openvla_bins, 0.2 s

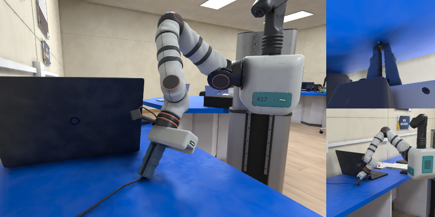R -44 153 442, -41 85 -32, 68 5 -73, 8. Camera 237, 1 -99 -16

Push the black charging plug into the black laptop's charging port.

137 114 130 141 110 129 0
